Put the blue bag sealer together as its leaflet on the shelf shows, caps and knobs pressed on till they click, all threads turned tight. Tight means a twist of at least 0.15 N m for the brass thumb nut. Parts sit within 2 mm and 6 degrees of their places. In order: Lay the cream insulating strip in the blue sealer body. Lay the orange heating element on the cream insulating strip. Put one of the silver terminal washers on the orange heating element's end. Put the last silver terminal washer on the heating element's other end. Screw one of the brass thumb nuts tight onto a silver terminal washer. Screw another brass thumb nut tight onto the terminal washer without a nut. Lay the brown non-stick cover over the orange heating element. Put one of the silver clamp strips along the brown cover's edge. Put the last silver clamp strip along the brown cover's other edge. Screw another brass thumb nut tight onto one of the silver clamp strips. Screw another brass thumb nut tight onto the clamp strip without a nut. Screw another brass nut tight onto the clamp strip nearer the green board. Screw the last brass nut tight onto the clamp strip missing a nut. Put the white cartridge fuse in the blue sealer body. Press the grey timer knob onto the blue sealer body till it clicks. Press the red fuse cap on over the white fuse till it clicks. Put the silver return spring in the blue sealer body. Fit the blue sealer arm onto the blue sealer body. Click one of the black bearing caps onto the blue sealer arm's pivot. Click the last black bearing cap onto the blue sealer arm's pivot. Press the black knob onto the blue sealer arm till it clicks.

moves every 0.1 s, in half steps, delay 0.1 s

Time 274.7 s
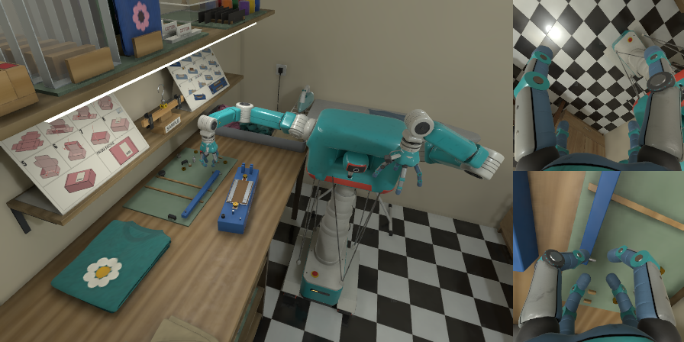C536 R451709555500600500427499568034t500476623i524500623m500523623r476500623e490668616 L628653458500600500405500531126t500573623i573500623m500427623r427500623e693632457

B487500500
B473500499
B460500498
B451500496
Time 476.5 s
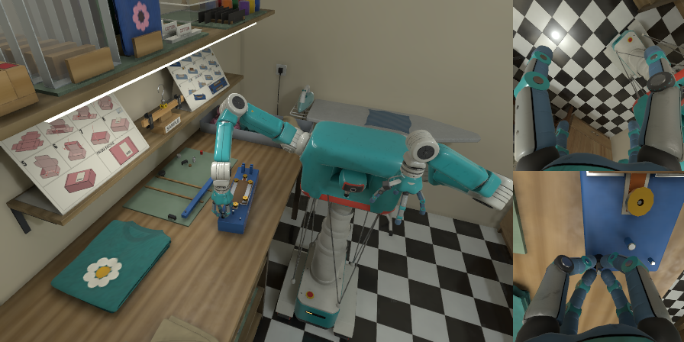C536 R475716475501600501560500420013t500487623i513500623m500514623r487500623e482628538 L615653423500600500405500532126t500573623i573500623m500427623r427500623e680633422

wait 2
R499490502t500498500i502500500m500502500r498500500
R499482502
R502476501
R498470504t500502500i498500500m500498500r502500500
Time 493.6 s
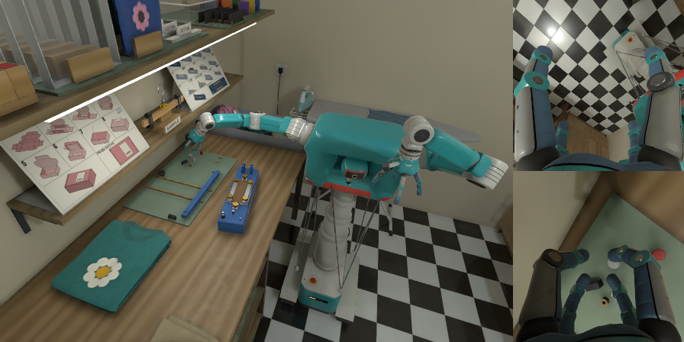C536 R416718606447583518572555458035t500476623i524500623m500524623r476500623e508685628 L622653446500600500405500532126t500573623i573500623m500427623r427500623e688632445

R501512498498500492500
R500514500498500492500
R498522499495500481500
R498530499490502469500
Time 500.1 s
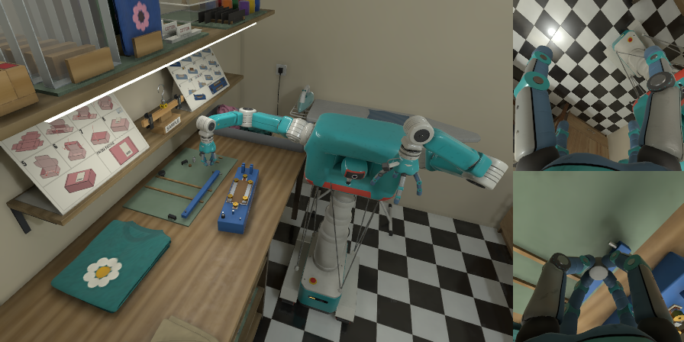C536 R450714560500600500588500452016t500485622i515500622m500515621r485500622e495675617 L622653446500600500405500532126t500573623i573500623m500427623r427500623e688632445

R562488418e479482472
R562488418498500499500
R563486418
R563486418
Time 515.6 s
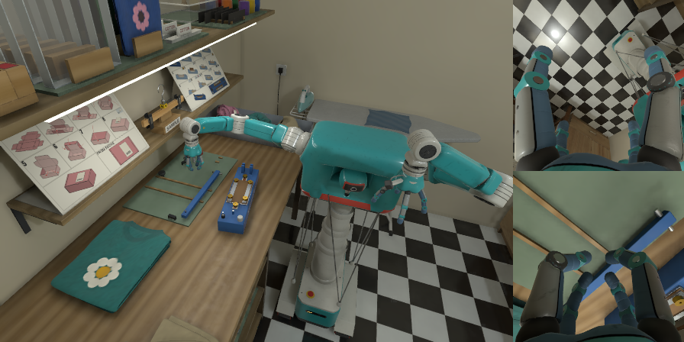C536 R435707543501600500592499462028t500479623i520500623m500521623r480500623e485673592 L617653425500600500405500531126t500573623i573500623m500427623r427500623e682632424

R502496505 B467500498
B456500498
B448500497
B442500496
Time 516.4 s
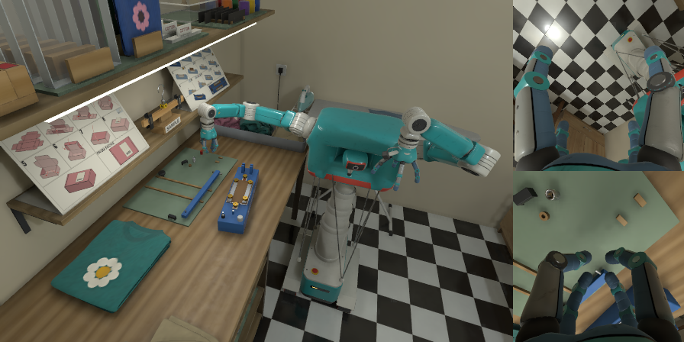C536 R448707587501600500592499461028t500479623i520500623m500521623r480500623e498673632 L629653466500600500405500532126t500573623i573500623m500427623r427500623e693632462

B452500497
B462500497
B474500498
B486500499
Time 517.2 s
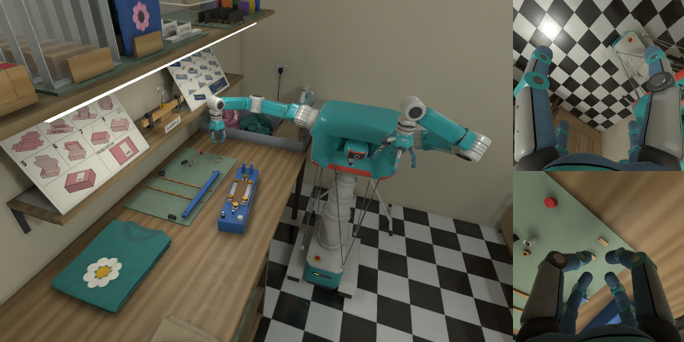C536 R455707608501600500592499460028t500479623i520500623m500521623r480500623e506673656 L635653486500600500405500532126t500573623i573500623m500427623r427500623e700632485

hold
hold
hold
hold
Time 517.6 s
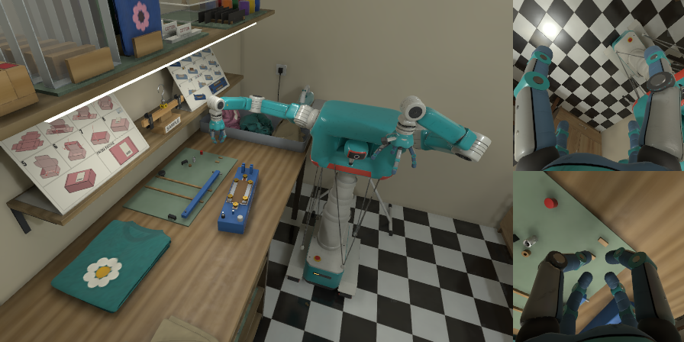C536 R455707608501600500592499460028t500479623i520500623m500521623r480500623e506673656 L635653486500600500405500532126t500573623i573500623m500427623r427500623e700632485

R499500502
R494516503
R487532507501500503500
R470540513504500509500
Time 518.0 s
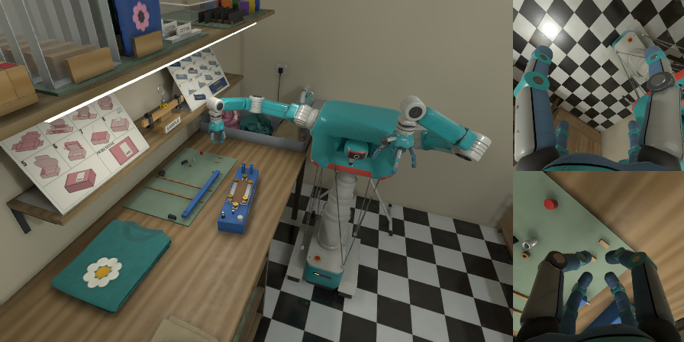C536 R454709608501600500592499460028t500479623i520500623m500521623r480500623e506673656 L635653486500600500405500532126t500573623i573500623m500427623r427500623e700632485

R454536520506500517500
R446520523509500525500
R445506525510500531500
R445498525511500534500
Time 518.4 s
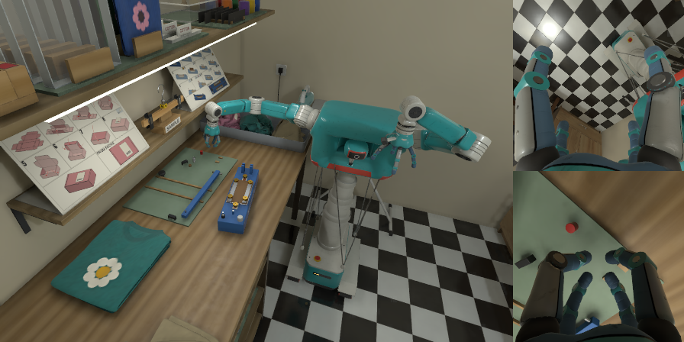C536 R445716612489599505591512460028t500479623i520500623m500521623r480500623e506674656 L635653486500600500405500532126t500573623i573500623m500427623r427500623e700632485

R448498524511500534500
R455498519510500528500
R464498516508500523500
R473498512505500516500
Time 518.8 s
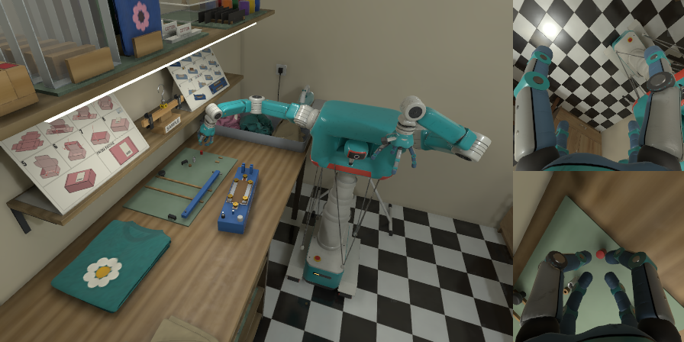C536 R432717617464593513585538463028t500479623i520500623m500521623r480500623e507674656 L635653486500600500405500532126t500573623i573500623m500427623r427500623e700632485

R484498509503500511500
R493498505
hold
hold
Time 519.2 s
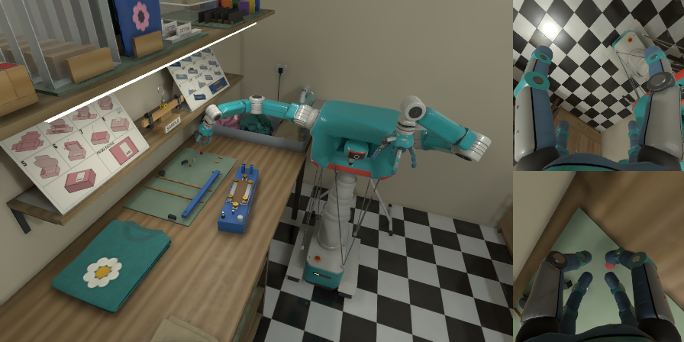C536 R429717618458590515582544463028t500479623i520500623m500521623r480500623e507674657 L635653486500600500405500532126t500573623i573500623m500427623r427500623e700632485

R501500498501500503500
R502506496
R505512496499500497500
R504516493498500492500
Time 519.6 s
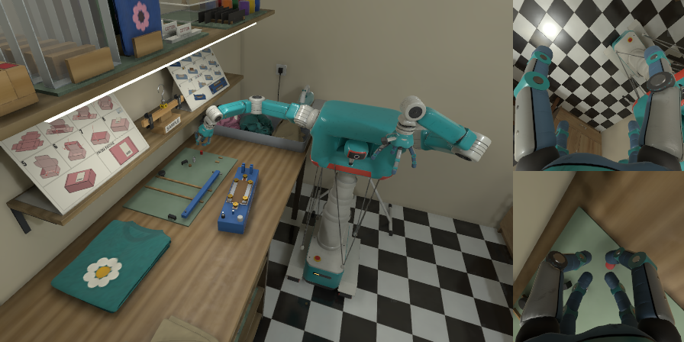C536 R429717618457589515581546464028t500479623i520500623m500521623r480500623e507674657 L635653486500600500405500532126t500573623i573500623m500427623r427500623e700632485

R503526490497500489500
R503534490495500484500
R503538495491500475500
R500536500489500466500
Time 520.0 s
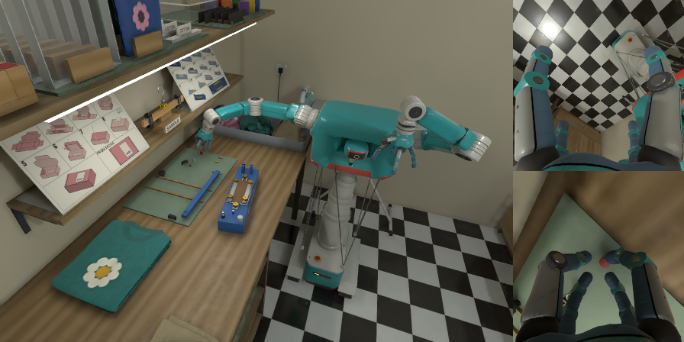C536 R430725616467594512586535462028t500479623i520500623m500521623r480500623e505676654 L635653486500600500405500532126t500573623i573500623m500427623r427500623e700632485

R499524502488500468500
R499512502489500474500
R499504502492500477500
R499502502494500478500
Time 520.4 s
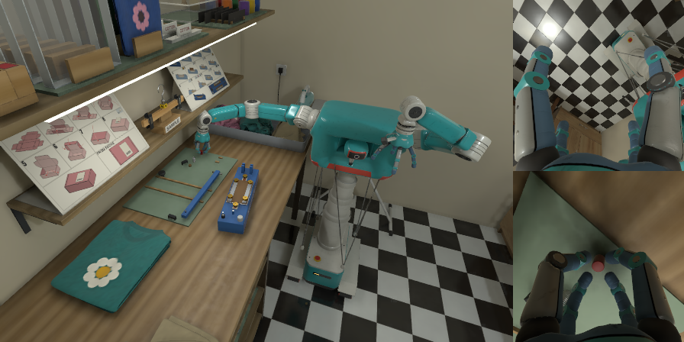C536 R430730616489599505591512460028t500479623i520500623m500521623r480500623e501677647 L635653486500600500405500532126t500573623i573500623m500427623r427500623e700632485

R500504500494500483500
R500504500497500489500
R501502503498500495500
hold
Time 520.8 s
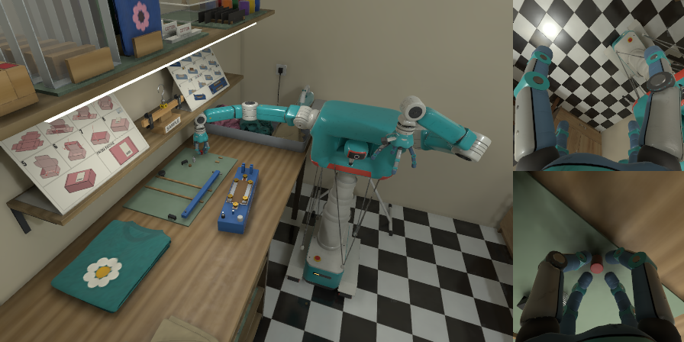C536 R430731615501600501592500460028t500479623i520500623m500521623r480500623e498677641 L635653486500600500405500532126t500573623i573500623m500427623r427500623e700632485

hold
hold
hold
hold
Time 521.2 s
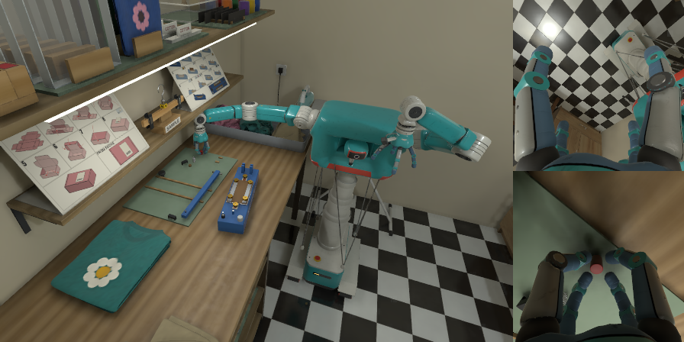C536 R430731616501600501592499460028t500479623i520500623m500521623r480500623e498677641 L635653486500600500405500532126t500573623i573500623m500427623r427500623e700632485

hold
hold
R499502502
R496504503t500505500i496500500m500496500r504500500
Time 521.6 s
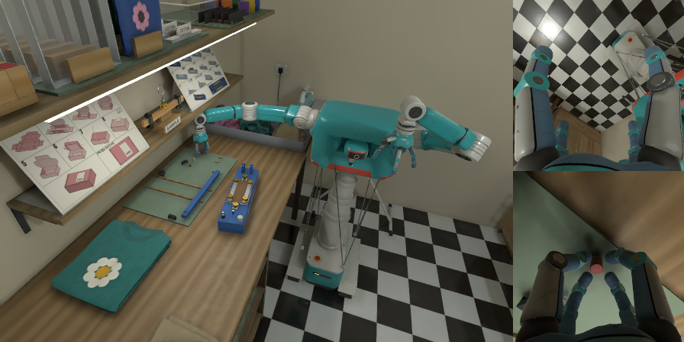C536 R430731616501600501592499460028t500479623i520500623m500521623r480500623e498677641 L635653486500600500405500532126t500573623i573500623m500427623r427500623e700632485

Rm500495500r505500500
Rt500505500i495500500m500495500r505500500
R500498500t500505500i495500500m500494500r505500500
Rt500505500i495500500m500494500r505500500
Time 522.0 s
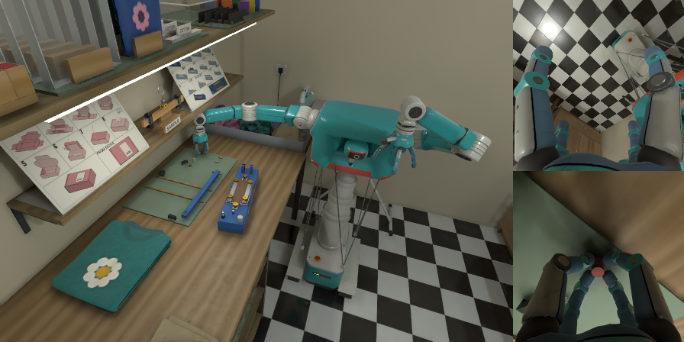C536 R430732616501600501592499460018t500484623i517500623m500516623r484500623e497677640 L635653486500600500405500532126t500573623i573500623m500427623r427500623e700632485

Rt500505500i495500500m500494500r505500500
Ri495500500r506500500
Rt500502499i498500500m500497499r502500499
Rt500512493i485500491m500483490r516500490
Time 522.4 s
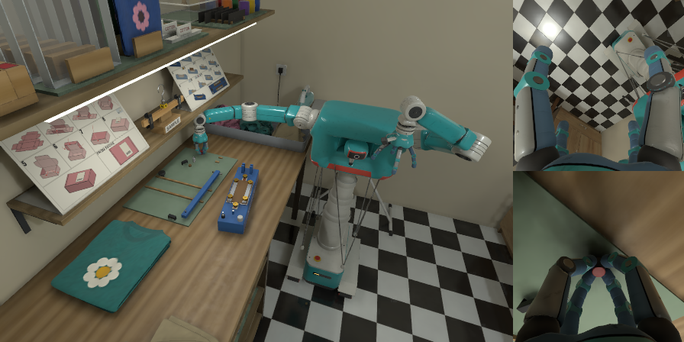C536 R429732616501600501592500460012t500488624i513500624m500513625r487500624e497677640 L635653486500600500405500532126t500573623i573500623m500427623r427500623e700632485

Rt500521486i472500479m500470478r529500478
Rt500527480i465500469m500463467r536500469
Rm500464468r535500470
Rt500525481i467500471m500464469
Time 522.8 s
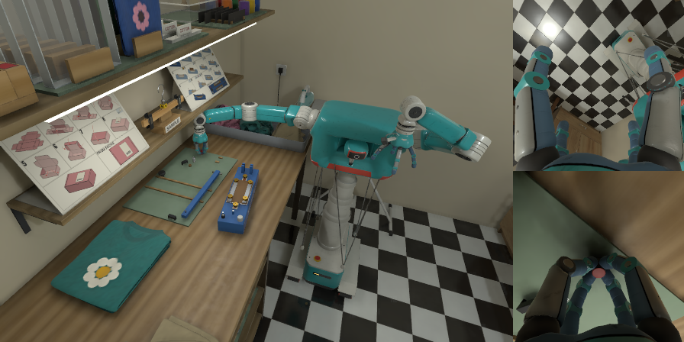C536 R429732616501600501592499460008t500490623i511500622m500511623r489500623e497677640 L635653486500600500405500532126t500573623i573500623m500427623r427500623e700632485

Ri467500472
hold
R502496501
R502490501503500504500
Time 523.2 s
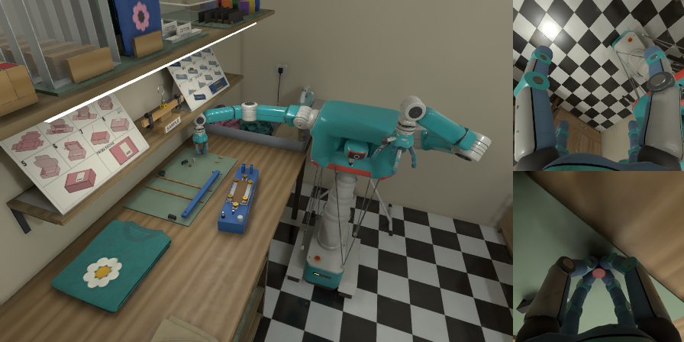C536 R429732616501600501592499460008t500490622i511500622m500511623r489500623e497677640 L635653486500600500405500532126t500573623i573500623m500427623r427500623e700632485

R502484501502500508500
R502486501504500514500
R504492500507500520500
R504490500509500525500
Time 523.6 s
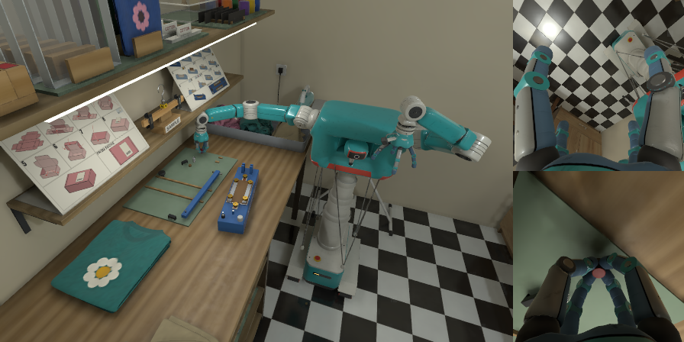C536 R430730616493600504591508460008t500490622i511500622m500511623r489500623e499676644 L635653486500600500405500532126t500573623i573500623m500427623r427500623e700632485

R508484498509500530500
R517478486508500527500
R526474473505500516500
R536482456498500495500
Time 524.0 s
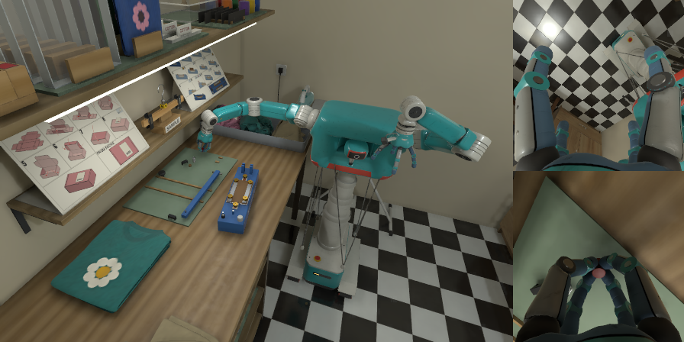C536 R432726614473596510588528461008t500490622i511500622m500511623r489500623e504675652 L635653486500600500405500532126t500573623i573500623m500427623r427500623e700632485

R544494442492500477500
R547498437490500469500
R546498441489500466500
R542498448491500475500
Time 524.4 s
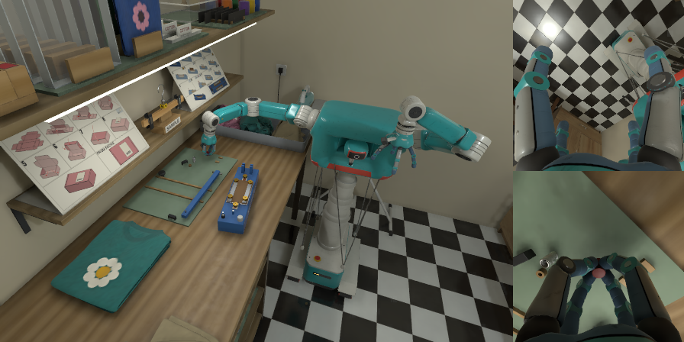C536 R441725603486599506591515461008t500490622i511500622m500511623r489500623e502674649 L635653486500600500405500532126t500573623i573500623m500427623r427500623e700632485

R536498456494500483500
R527496467496500491500
R519498478
R510498490
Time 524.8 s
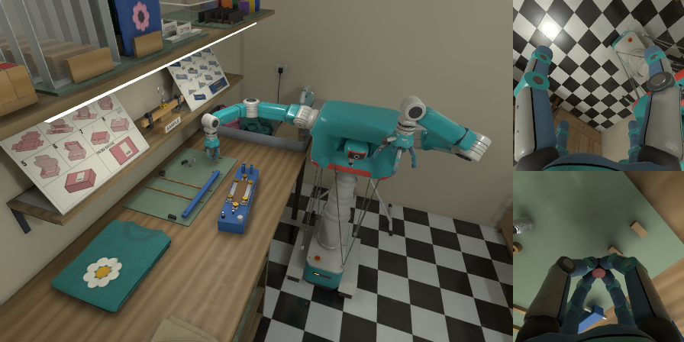C536 R450725592501600501592500460008t500490622i511500622m500511623r489500623e499674645 L635653486500600500405500532126t500573623i573500623m500427623r427500623e700632485

R504498497
hold
hold
R515486485
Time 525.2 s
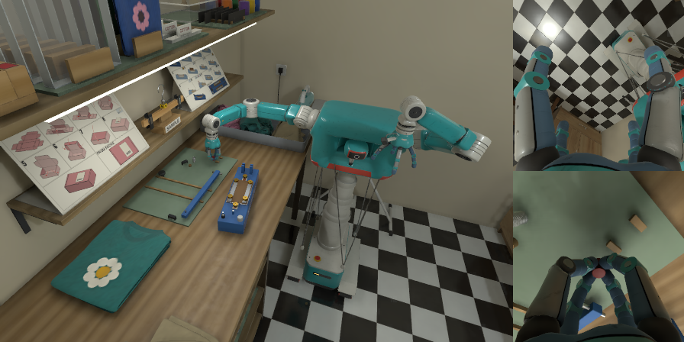C536 R450725591501600501592500460008t500490622i511500622m500511623r489500623e499674645 L635653486500600500405500532126t500573623i573500623m500427623r427500623e700632485

R531474465
R546462446
R557454431
R562450425498500499500
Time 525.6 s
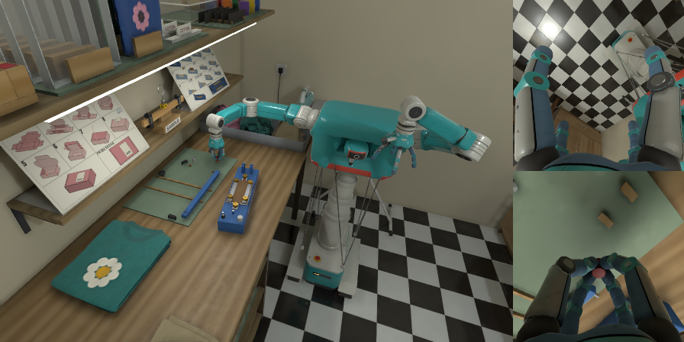C536 R458719582500600501592500460008t500490622i511500622m500511623r489500623e498672643 L635653486500600500405500532126t500573623i573500623m500427623r427500623e700632485

R564448426
R564448426
R565450424
R567458420498498499500
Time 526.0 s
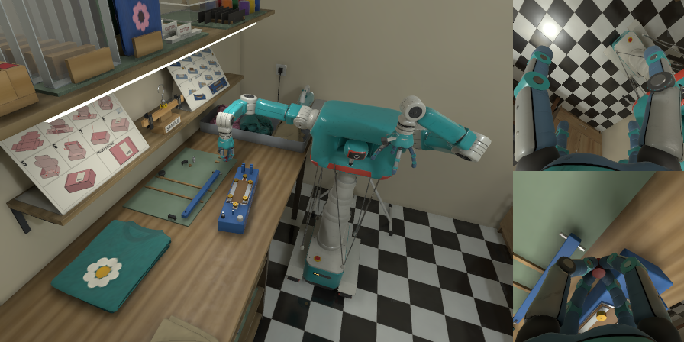C536 R471710568500600501592500460008t500490622i511500622m500511623r489500623e495664635 L635653486500600500405500532126t500573623i573500623m500427623r427500623e700632485

R568468419
R566480422
R564490426e540356415
R561496431
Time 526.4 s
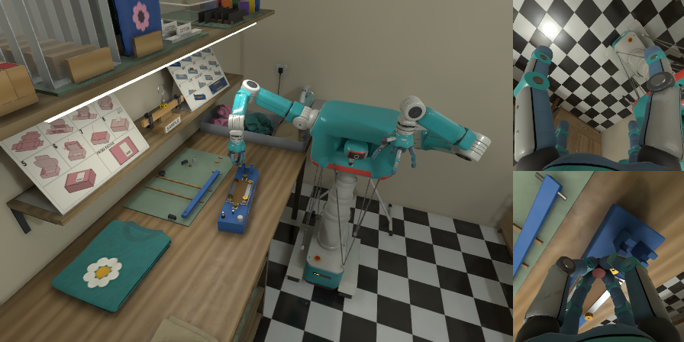C536 R487703549500600501592500460008t500490622i511500622m500511623r489500623e496641621 L635653486500600500405500532126t500573623i573500623m500427623r427500623e700632485

R555500437
R541498452e518472446
R527498467498498499500
R514498483
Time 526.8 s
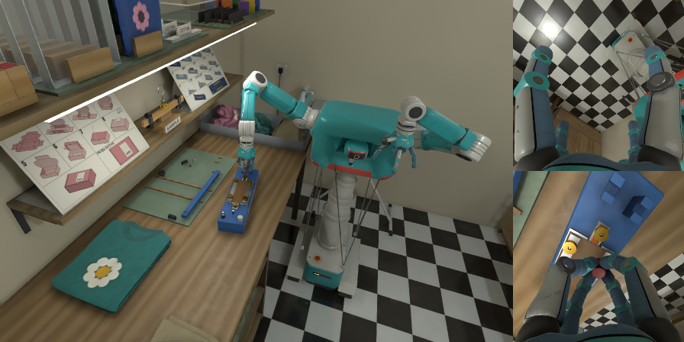C536 R498703536501600501592500460008t500490622i511500622m500511623r489500623e503625604 L635653486500600500405500532126t500573623i573500623m500427623r427500623e700632485

R505496496498500499500
hold
hold
hold
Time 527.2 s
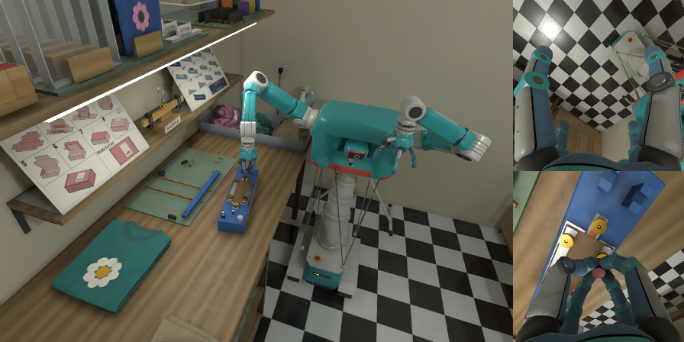C536 R499703535501600500592499460008t500490622i511500622m500511623r489500623e504624602 L635653486500600500405500532126t500573623i573500623m500427623r427500623e700632485

hold
hold
hold
hold
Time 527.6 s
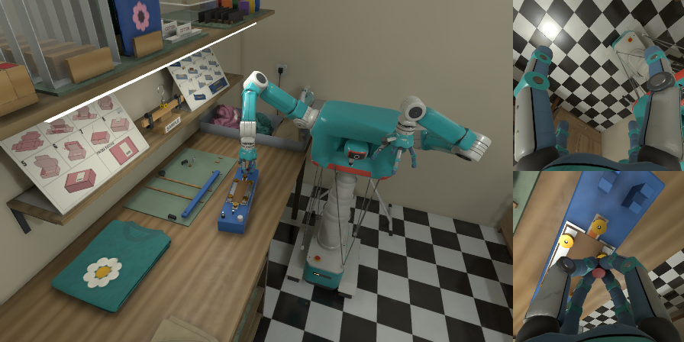C536 R499703535501600500592499461008t500490622i511500622m500511623r489500623e504624602 L635653486500600500405500532126t500573623i573500623m500427623r427500623e700632485

B502500500
B509500500
B521500500
B533500500
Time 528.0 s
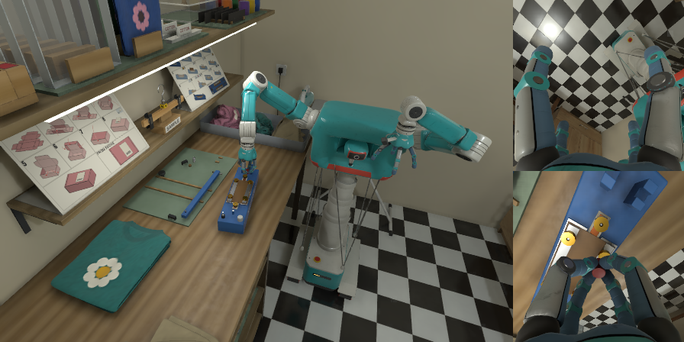C536 R498703533501600500592499461008t500490622i511500622m500511623r489500623e503624601 L634653484500600500405500532126t500573623i573500623m500427623r427500623e700632483

B543500500
B552500500
B559500500
B562500500
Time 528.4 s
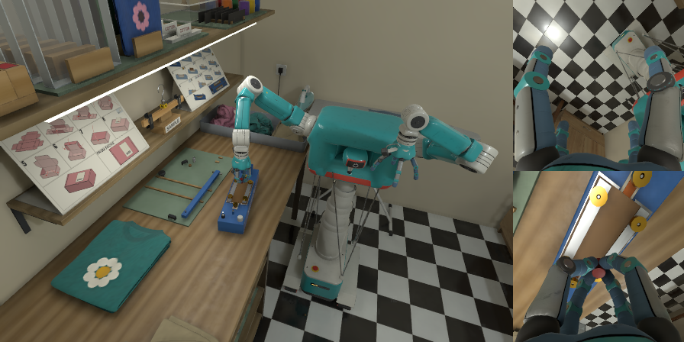C536 R491703513501600500592499461008t500490622i511500622m500511623r489500623e498625583 L628653464500600500405500532126t500573623i573500623m500427623r427500623e694632466

B562500501
R501496503 B560500501
B556500501
B548500501
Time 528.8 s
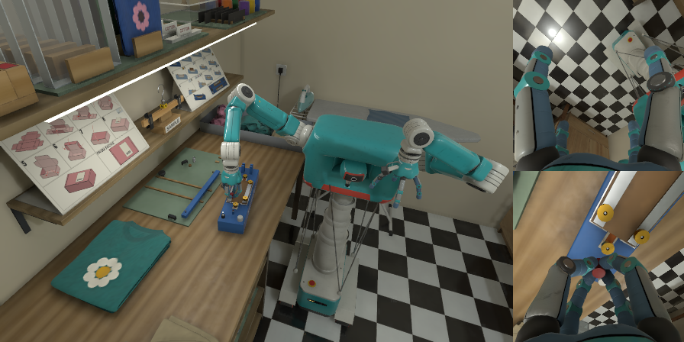C536 R483703487501600501592499461008t500490622i511500622m500511623r489500623e489624558 L619653439500600500405500532126t500573623i573500623m500427623r427500623e685632440

B538500501
B527500501
B514500500
hold
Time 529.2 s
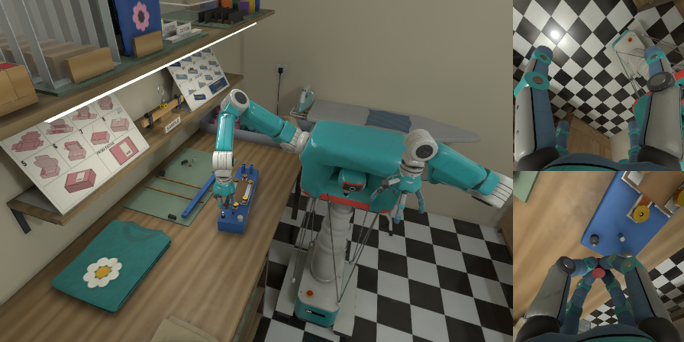C536 R478703473501600501592499461008t500490622i511500622m500511623r489500623e483625541 L615653425500600501405500532126t500573623i573500623m500427623r427500623e680632424

hold
hold
hold
hold
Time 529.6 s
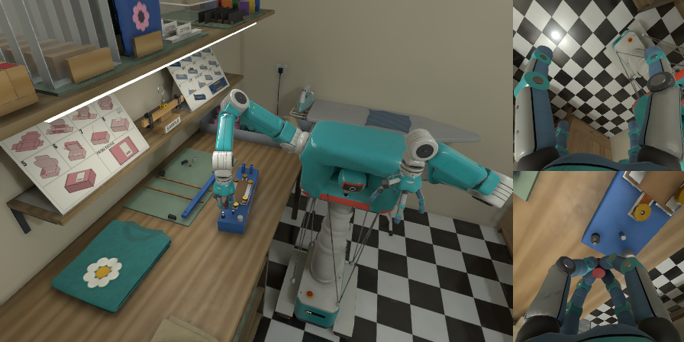C536 R478703472501600500592499461008t500490622i511500622m500511623r489500623e483624540 L615653424500600500405500532126t500573623i573500623m500427623r427500623e680632423

hold
R492510514
R486524522
R488528518
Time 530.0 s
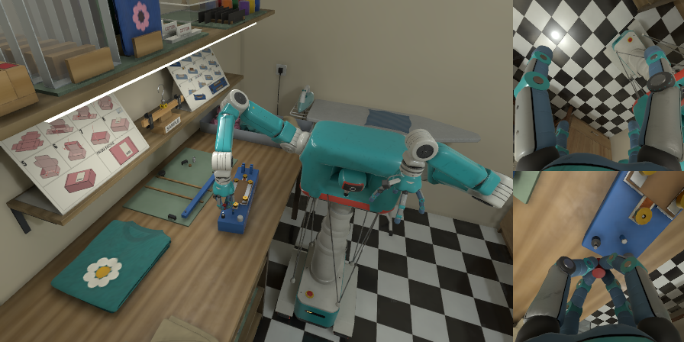C536 R477704473501600501592499461008t500490622i511500622m500511623r489500623e483625541 L615653424500600500405500532126t500573623i573500623m500427623r427500623e680632423

R495524509
R501514503
hold
hold
